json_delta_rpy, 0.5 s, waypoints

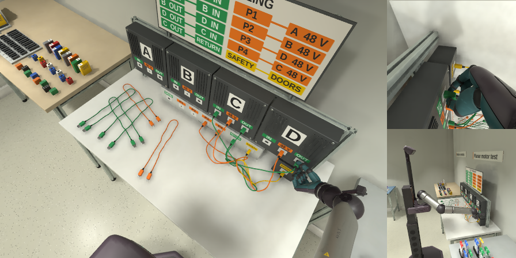R 721 -158 968, 61 79 -7, -7 -3 -100, 2, tips 11 37 123, 15 61 126, 7 45 62, -10 43 56, -22 42 51. Base. Camera 160 -43 1760, 46 32 -83, 60 -80 3

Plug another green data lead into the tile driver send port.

{"arm": {"position": {"x": -32.0, "y": -24.0, "z": 20.0}, "rotation": {"roll": 0.0, "pitch": -0.3, "yaw": -0.1}, "grip": 0.18, "thumb": {"thumb_x": 3.6, "thumb_y": -11.4, "thumb_z": 1.1}, "index": {"index_x": -0.5, "index_y": 7.8, "index_z": -0.6}, "middle": {"middle_x": 0.0, "middle_y": -0.9, "middle_z": 7.6}, "ring": {"ring_x": 0.1, "ring_y": -1.7, "ring_z": 5.6}, "little": {"little_x": 0.0, "little_y": -2.2, "little_z": 5.2}}, "base": {"forward": -0.1, "left": 0.5, "turn_left": 0.0}}
